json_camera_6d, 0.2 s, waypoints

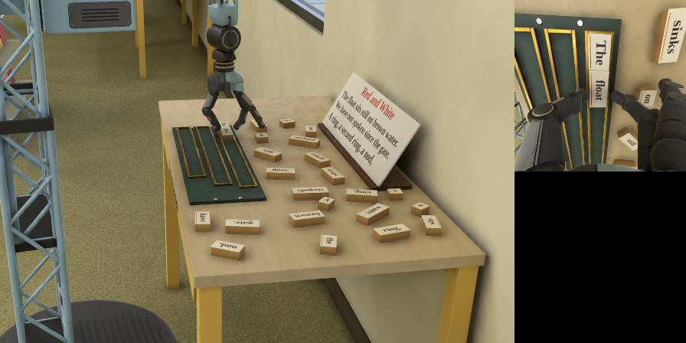R -96 -152 2212, 2 92 39, 99 -8 15, 38, tips 0 -32 176, 30 105 171, 0 29 178, -30 106 170. Base. Camera 754, 2 -93 -38
{"arm": {"position": [-0.096, -0.152, 2.212], "rotation": [-0.168, -0.382, 0.909, 0.986, -0.084, 0.147], "gripper": 0.038, "thumb": [0.000, -0.032, 0.176], "index": [0.030, 0.105, 0.171], "middle": [0.000, 0.029, 0.178], "ring": [-0.030, 0.106, 0.170]}, "base": [0.000, 0.000, 0.000]}

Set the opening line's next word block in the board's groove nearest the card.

{"arm": {"position": [-0.076, -0.150, 2.181], "rotation": [-0.033, -0.384, 0.923, 0.999, -0.033, 0.023], "gripper": 0.038, "thumb": [0.000, -0.032, 0.176], "index": [0.030, 0.120, 0.161], "middle": [0.000, 0.029, 0.178], "ring": [-0.030, 0.121, 0.160]}, "base": [0.000, 0.000, 0.001]}
